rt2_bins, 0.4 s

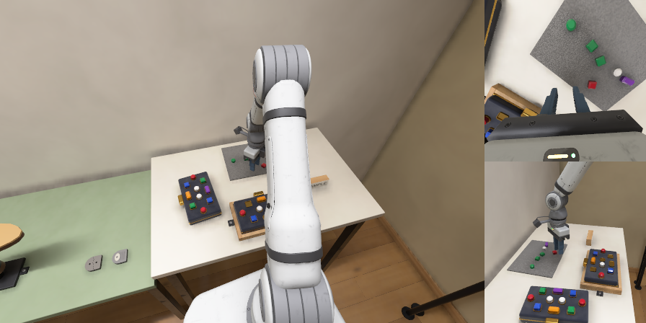R 579 -153 74, 0 0 -100, 62 -79 0, 29. Base. Camera -2 122 778, 64 -24 -73, -35 -94 0

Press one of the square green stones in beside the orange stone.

0 182 105 115 128 128 181 187 128 128 128
